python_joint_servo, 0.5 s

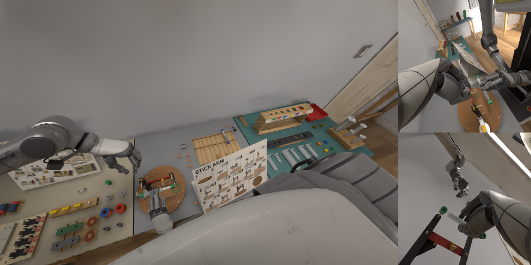R joints 3 1 -83 68 -113 -102 111, 330 81 214, 98 -15 -14, 13 -4 99, 10, tips 16 37 134, 26 63 136, 7 64 135, -11 46 60. L joints 54 65 -58 135 104 -60 -16, 400 125 357, -26 1 -97, 7 100 -1, 11, tips 16 -37 134, 25 -64 136, 7 -64 135, -11 -65 131. Torso joints 916. Base. Head -24 52. Camera 122 -27 827, 56 -25 -79, -41 -91 0
right.servo_j([0.057, 0.025, -1.442, 1.181, -1.975, -1.785, 1.941])
right.gripper.move(0.010)
right.move_thumb(0.016, 0.037, 0.134)
right.move_index(0.026, 0.063, 0.136)
right.move_middle(0.007, 0.064, 0.135)
right.move_ring(-0.011, 0.046, 0.060)
left.servo_j([0.948, 1.136, -1.005, 2.362, 1.816, -1.047, -0.283])
left.gripper.move(0.011)
left.move_thumb(0.016, -0.037, 0.134)
left.move_index(0.025, -0.064, 0.136)
left.move_middle(0.007, -0.064, 0.135)
left.move_ring(-0.011, -0.065, 0.131)
torso.move(0.916)
base.move(0.000, 0.000, 0.000)
head.move(-0.420, 0.908)

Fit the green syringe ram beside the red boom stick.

right.servo_j([0.063, 0.031, -1.415, 1.184, -1.973, -1.752, 1.958])
right.gripper.move(0.000)
right.move_thumb(0.014, 0.049, 0.130)
right.move_index(0.025, 0.057, 0.133)
right.move_middle(0.006, 0.058, 0.132)
left.servo_j([0.948, 1.137, -1.004, 2.363, 1.816, -1.046, -0.283])
left.move_thumb(0.017, -0.037, 0.134)
